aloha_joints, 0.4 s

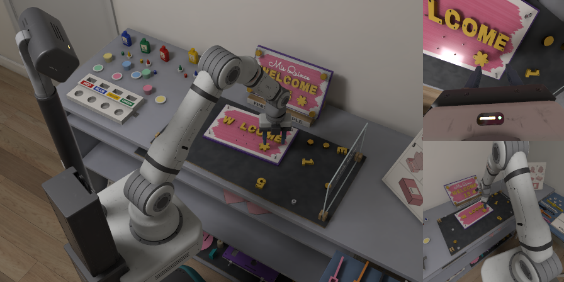R joints -5 42 101 0 36 135, 606 44 75, 0 0 -100, 76 -65 0, 54. Torso joints 533. Base. Camera -318 -828 1487, 40 54 -74, 77 -63 -5
[-0.080, 0.738, 1.768, 0.002, 0.633, 2.351, 0.49, 0.533, 0.000, 0.000, 0.000]

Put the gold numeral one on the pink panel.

[0.089, 0.822, 1.582, 0.005, 0.737, 2.288, 0.49, 0.532, 0.000, 0.000, 0.000]
